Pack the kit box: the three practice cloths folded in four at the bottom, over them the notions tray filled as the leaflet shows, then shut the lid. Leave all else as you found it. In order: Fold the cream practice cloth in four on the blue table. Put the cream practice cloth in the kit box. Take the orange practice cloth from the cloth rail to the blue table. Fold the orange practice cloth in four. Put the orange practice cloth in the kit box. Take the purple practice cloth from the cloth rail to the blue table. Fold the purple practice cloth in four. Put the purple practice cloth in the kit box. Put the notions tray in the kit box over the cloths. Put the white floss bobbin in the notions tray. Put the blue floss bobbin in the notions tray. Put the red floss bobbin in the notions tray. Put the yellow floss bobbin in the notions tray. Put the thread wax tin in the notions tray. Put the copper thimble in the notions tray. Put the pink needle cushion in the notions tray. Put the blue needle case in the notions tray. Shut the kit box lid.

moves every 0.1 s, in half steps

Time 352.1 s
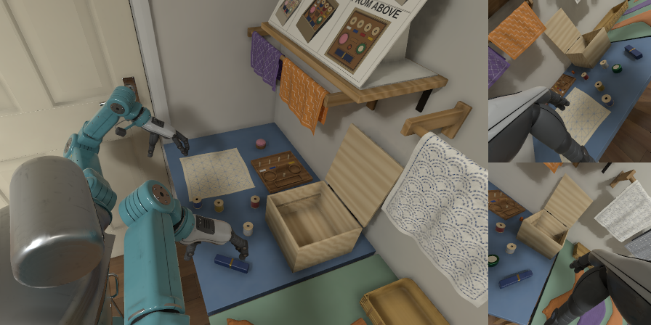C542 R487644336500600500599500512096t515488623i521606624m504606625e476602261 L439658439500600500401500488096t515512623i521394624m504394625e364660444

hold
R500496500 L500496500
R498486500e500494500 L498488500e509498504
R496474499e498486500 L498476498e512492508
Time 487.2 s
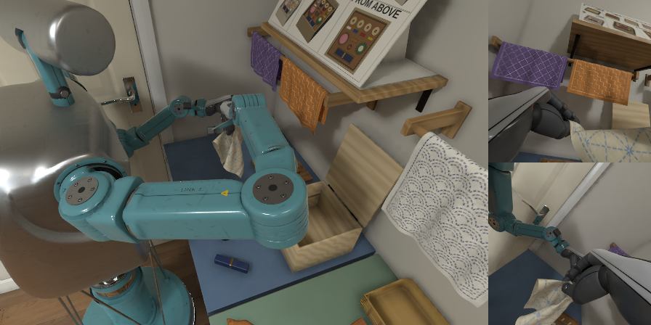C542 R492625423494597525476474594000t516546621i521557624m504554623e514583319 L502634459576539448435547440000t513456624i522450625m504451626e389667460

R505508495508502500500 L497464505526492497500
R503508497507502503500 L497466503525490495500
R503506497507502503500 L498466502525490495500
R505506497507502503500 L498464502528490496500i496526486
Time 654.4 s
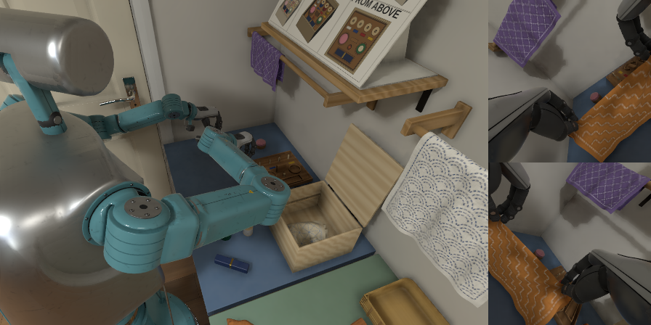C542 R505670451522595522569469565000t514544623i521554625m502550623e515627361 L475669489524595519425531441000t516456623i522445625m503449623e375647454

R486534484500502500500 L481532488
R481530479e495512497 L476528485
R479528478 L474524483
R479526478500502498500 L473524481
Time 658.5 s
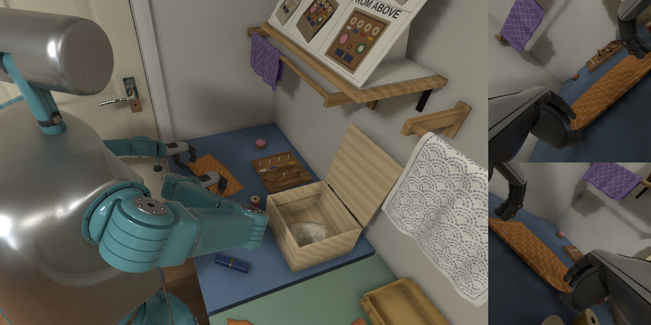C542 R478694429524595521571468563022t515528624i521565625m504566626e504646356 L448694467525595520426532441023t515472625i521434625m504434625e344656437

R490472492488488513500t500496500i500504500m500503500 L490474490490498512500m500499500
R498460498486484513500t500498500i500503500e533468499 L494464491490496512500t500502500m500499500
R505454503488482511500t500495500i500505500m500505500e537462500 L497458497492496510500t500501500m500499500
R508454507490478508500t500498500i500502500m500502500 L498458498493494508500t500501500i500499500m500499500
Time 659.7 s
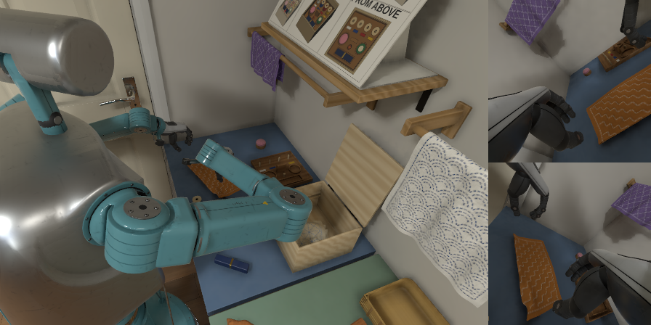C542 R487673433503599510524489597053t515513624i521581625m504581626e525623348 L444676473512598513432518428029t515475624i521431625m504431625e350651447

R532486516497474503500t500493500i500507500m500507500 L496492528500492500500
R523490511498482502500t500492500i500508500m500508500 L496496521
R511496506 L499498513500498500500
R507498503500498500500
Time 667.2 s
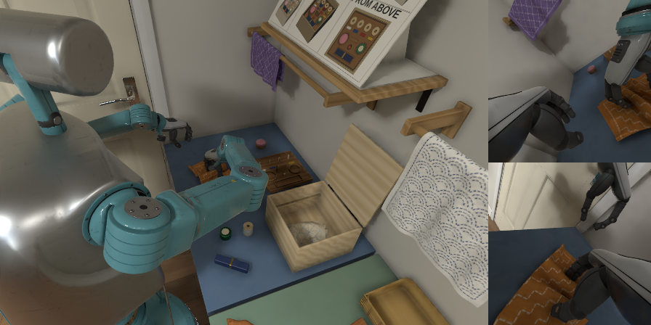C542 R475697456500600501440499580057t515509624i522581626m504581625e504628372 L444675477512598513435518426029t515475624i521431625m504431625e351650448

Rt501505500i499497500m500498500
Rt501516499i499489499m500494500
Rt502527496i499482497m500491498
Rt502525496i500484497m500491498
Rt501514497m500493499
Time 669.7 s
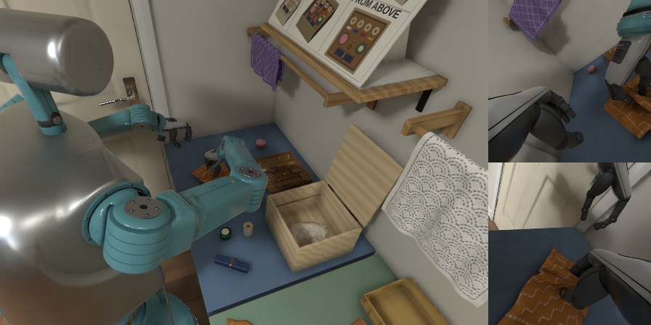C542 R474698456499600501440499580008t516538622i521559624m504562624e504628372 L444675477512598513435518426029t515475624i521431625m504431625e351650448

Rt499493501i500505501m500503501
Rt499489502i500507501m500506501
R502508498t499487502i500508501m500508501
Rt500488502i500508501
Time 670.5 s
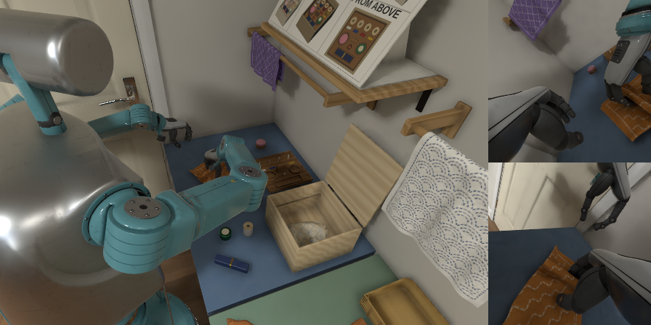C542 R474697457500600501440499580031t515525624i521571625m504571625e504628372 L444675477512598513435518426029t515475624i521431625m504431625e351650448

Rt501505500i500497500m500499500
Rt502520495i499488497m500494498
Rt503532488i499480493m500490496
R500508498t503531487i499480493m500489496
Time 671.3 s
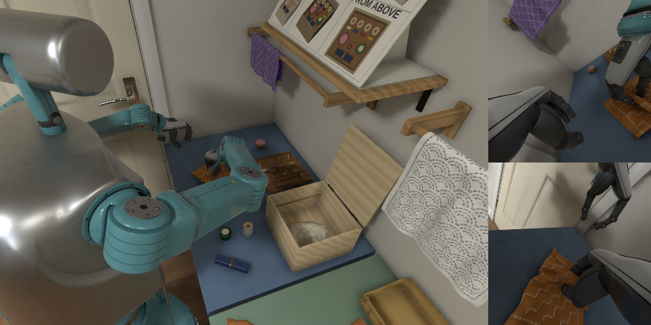C542 R475698456499600501440499580001t517544620i521559623m504561623e504628371 L444675477512598513435518426029t515475624i521431625m504431625e351650448

Rt500503500i499495499m500498500
Rt500501501i500497500
R502508498t500500501i500499501m500500501
Rt500503500i500498500m500499501
Rt501511495i500492497m500496499
Rt502518492i500487496m500493498
R502508498t503526486i499481492m500490496
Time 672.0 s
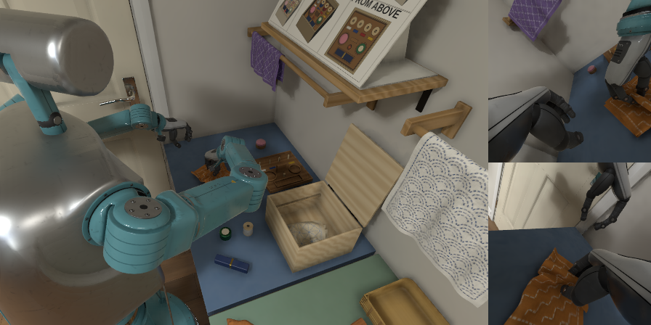C542 R474698456499600501440499580001t516543622i521557624m504559624e504628372 L444675477512598513435518426029t515475624i521431625m504431625e351650448

Rt504528485
R502508498t504529484i499480491m501490496
hold
Rt505529484
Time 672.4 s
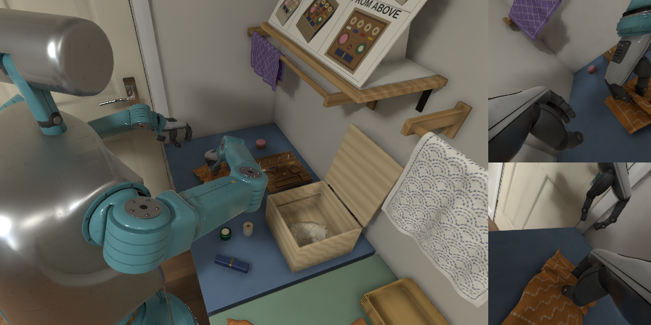C542 R474698456499600501439499580000t514543622i516558624m504557624e504628371 L444675476512598513435518426029t515475624i521431625m504431625e351650448

Rm500490496
Ri504478491
Rt505530484
Ri504478490
Rt505531483
Ri503477490m502490495
hold
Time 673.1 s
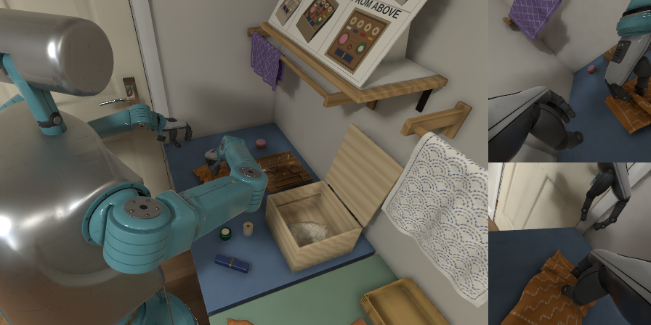C542 R474698456499600501440499580000t515543622i517558624m504557624e504628372 L444675476512598513435518426029t515475624i521431625m504431625e351650448

hold
R502508498t504531483
Ri500477489
R502506498
R500500498
R500492498
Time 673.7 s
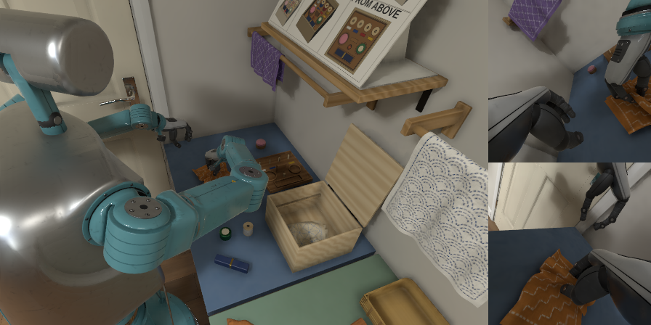C542 R475697456499600501440499580000t517543622i520558625m505557624e504628371 L444675477512598513435518426029t515475624i521431625m504431625e351650448

R500482498
R500474500
R500472500
R500472500498500500500
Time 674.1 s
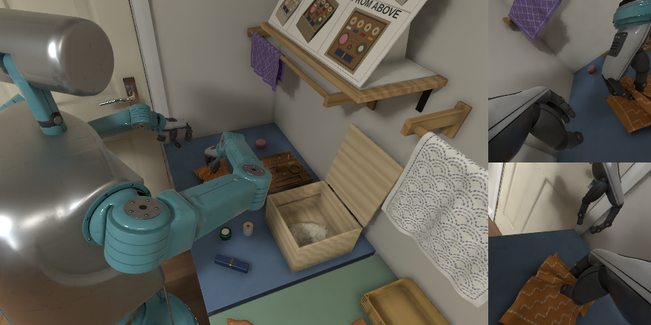C542 R475693456500600501440499580000t517543622i520558625m505557624e506626371 L444675477512598513435518426029t515475624i521431625m504431625e351650448

R500472500
R500476500
R500482502500500498500
R500490500
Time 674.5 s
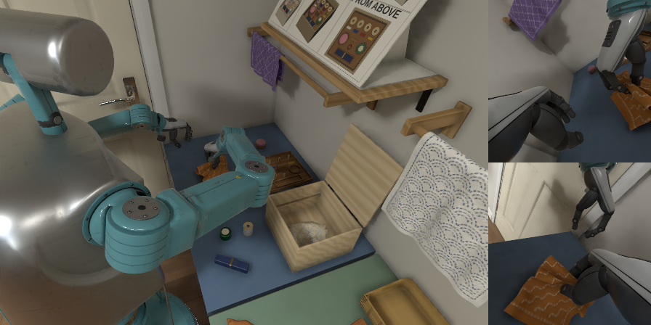C542 R475688456500600500440500580000t517543622i520558625m505557624e508623371 L444675477512598513435518426029t515475624i521431625m504431625e351650448

R498496500
hold
R500500500
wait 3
R500506500
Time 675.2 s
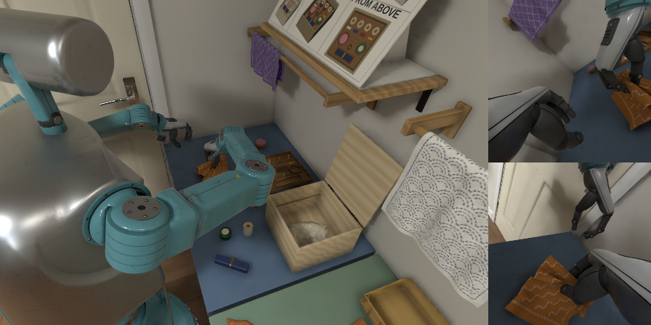C542 R475687456500600500439501580000t517543622i520558625m505557624e508623371 L444675477512598513435518426029t515475624i521431625m504431625e351650448

R500514500
R500522500500498502500
R500526500
R502526500
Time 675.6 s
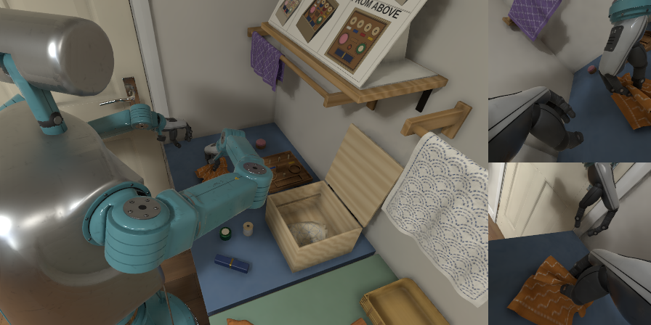C542 R475691456500600500439500579000t517543622i520558625m505557624e506625371 L444675477512598513435518426029t515475624i521431625m504431625e351650448

R502526500
R500522500
R498516500502500502500
R500508500
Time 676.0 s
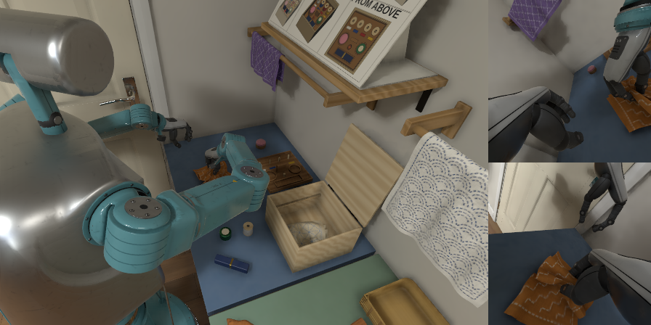C542 R475696456499600500439499579000t517543622i520558625m505557624e504628371 L444675477512598513435518426029t515475624i521431625m504431625e351650448

hold
hold
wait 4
R500502500
R500504500
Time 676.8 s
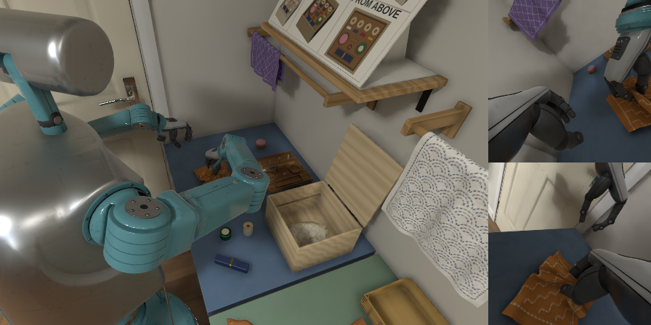C542 R475696456499600501439499579000t517543622i520558625m505557624e505628371 L444675477512598513435518426029t515475624i521431625m504431625e351650448

R500506500
hold
R498504500
R498504500
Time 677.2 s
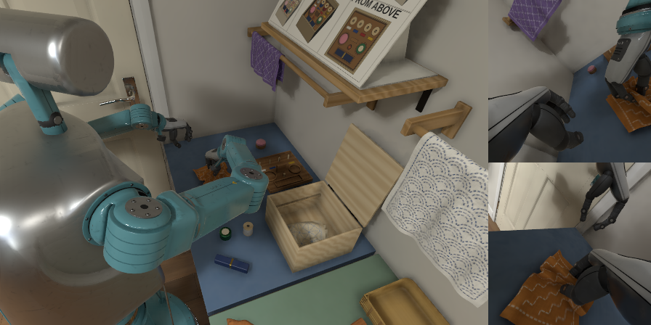C542 R475697456499600501439499579000t517543622i520558625m505557624e504629371 L444675477512598513435518426029t515475624i521431625m504431625e351650448

R500506500
hold
hold
hold
R500504500
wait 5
Rt503529484i499478490
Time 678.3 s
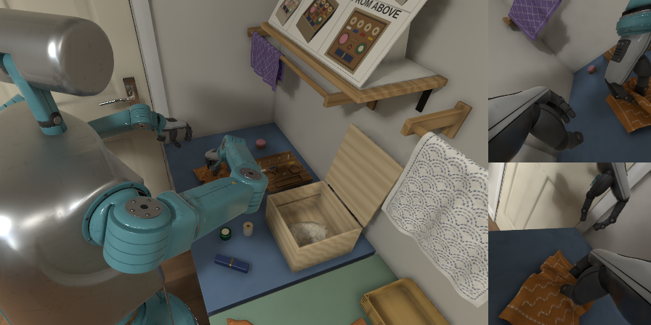C542 R475698456499600501439499579000t517543622i521558625m505557624e504629371 L444675477512598513435518426029t515475624i521431625m504431625e351650448

Rt501516493i500487495m499495498
Rt499499500i499498499m499501500
Rt498491502i499502501m499503501
Rt498490502i500503501m500503501
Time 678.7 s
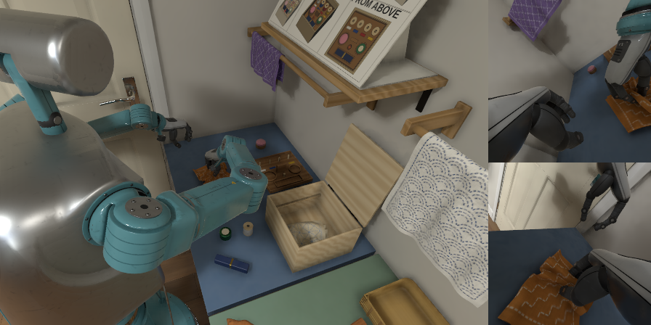C542 R475698456499600501439499579005t516539623i521558625m504558625e504629371 L444675477512598513435518426029t515475624i521431625m504431625e351650448

Rt498490502m500503501
Rt499490501i500506500m500505500
Rt499491501i500506500m500505500
Rt499492501m500503500
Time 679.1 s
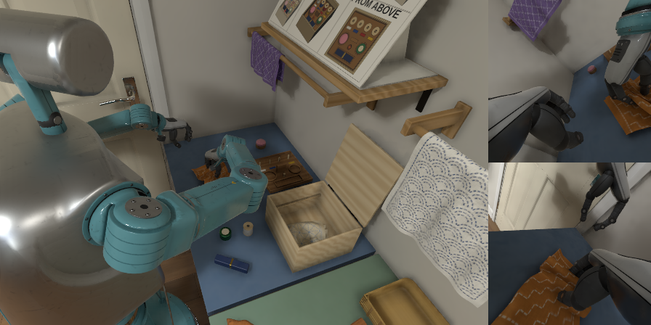C542 R474697456499600501439499579018t515531624i521564625m504564625e504629371 L444675477512598513435518426029t515475624i521431625m504431625e351650448

Ri500501500m500500501
Rt500492500i500501500m500501500
hold
Rt500491500i500503500m500504500
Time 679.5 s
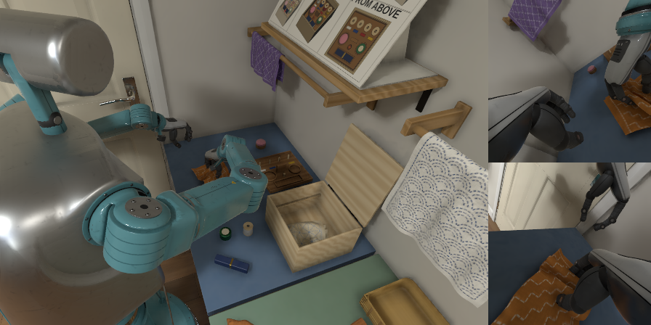C542 R475697456499600501439499579025t514525624i521565625m504565625e504629371 L444675477512598513435518426029t515475624i521431625m504431625e351650448

hold
Rt501492500i500504500m500505500
Rm500504500
Rt501493500i500505500m500507500
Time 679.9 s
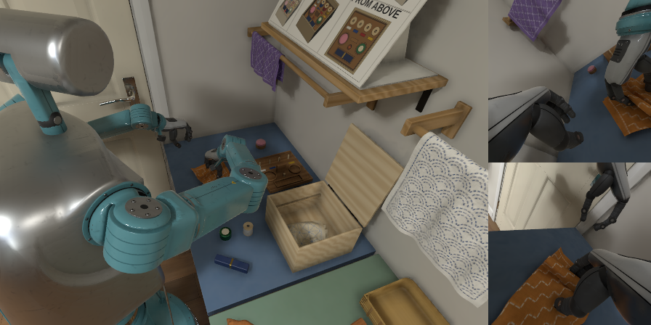C542 R475697456499600501439499579036t515519624i521569625m504570625e504629371 L444675477512598513435518426029t515475624i521431625m504431625e351650448

Rt501496501
Rt500495501i500506500m500507500
Ri500504500m500506500
Rt500494500i500504500m500504500
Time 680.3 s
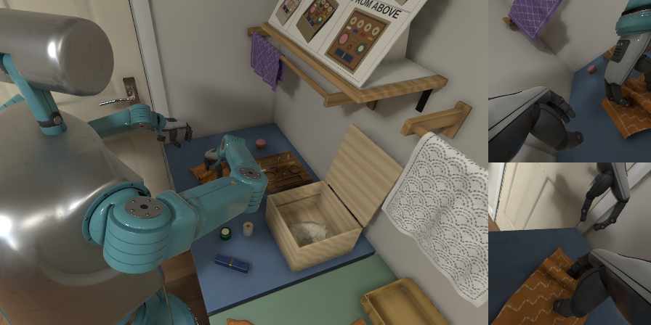C542 R475697456499600501439499579046t515515624i521575625m504578625e504629371 L444675477512598513435518426029t515475624i521431625m504431625e351650448

Rm500501500
Rt501493500i500504500m500502500
Rm500501500
Rt500493500i500504500m500504500
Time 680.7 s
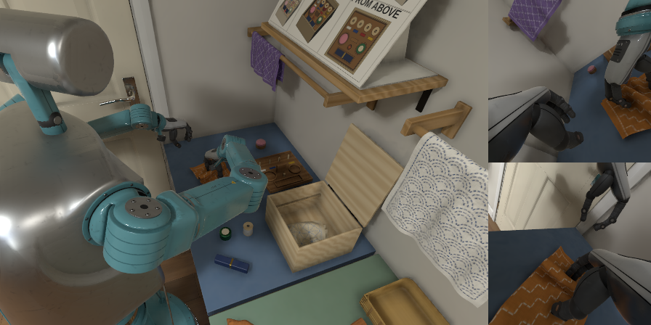C542 R475697456499600501439499579054t515510624i521579625m504579625e504629371 L444675477512598513435518426029t515475624i521431625m504431625e351650448

Rm500503500
Rt500494499i500505500m500505500
hold
Rt500495499i500505500m500506500
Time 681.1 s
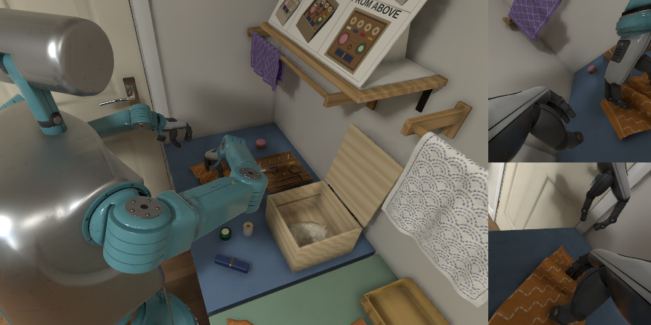C542 R475698456499600501439499579064t515505623i521584625m504584625e504629371 L444675477512598513435518426029t515475624i521431625m504431625e351650448

Rt500497500m500506500
Rt500496500i500506500m500508500
Rt500497501
Rt500495500i500505500m500507500
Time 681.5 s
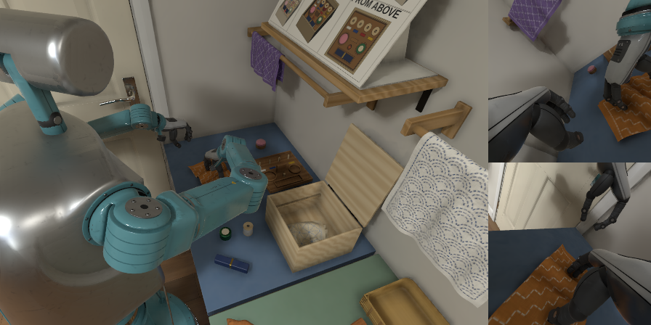C542 R475698456499600501439499579075t515501624i521590625m504592625e504629371 L444675477512598513435518426029t515475624i521431625m504431625e351650448

Ri500502500
Rt500495500i500503500m500507500
hold
Rt500496500i500504500m500506500
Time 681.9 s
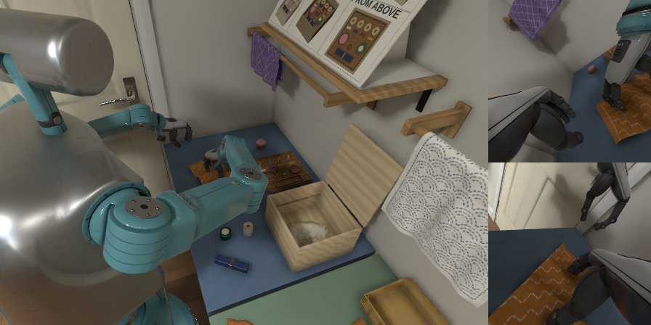C542 R475698456499600501439499579086t515495624i522594625m504598625e504629371 L444675477512598513435518426029t515475624i521431625m504431625e351650448

hold
Rt500496500i500504500m501505500
Rm501503500
Rt501496499i500504500m500504500
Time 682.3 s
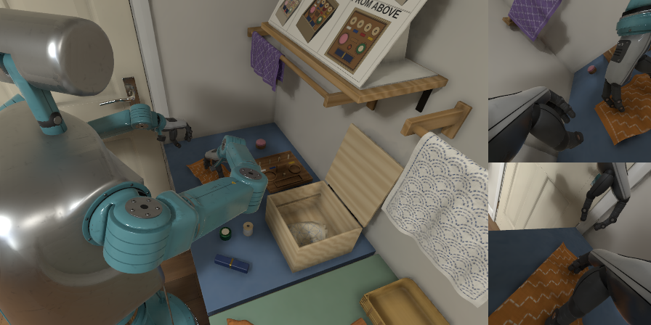C542 R475698456499600501439499579095t515491624i522598625m505603625e504629371 L444675477512598513435518426029t515475624i521431625m504431625e351650448

hold
R502500500t501497499i499503500
R502496500m500501501
R500490500t500499500i500502500m500501501
